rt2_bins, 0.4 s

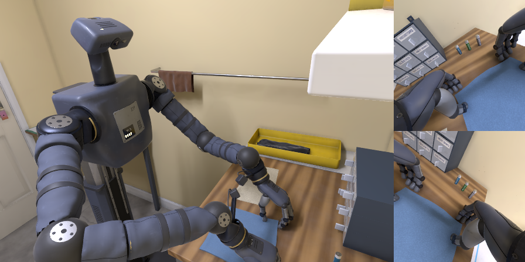R 619 -167 151, 0 15 -99, 100 4 0, 37, tips 16 20 124, 21 73 125, 4 73 125, -12 72 122, -27 75 109. L 626 -2 151, -2 -15 -99, -99 14 0, 36, tips 15 -22 124, 21 -72 125, 4 -72 125, -13 -73 122, -27 -75 109. Base. Camera 670 -590 768, -40 81 -44, 91 41 -8

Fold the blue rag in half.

0 126 128 128 128 128 128 255 130 152 121 127 116 125 129 122 126 128 125 128 127 125 128 125 129 127 128 128 128 255 130 104 121 127 141 125 128 136 126 128 133 128 128 133 128 128 128 128
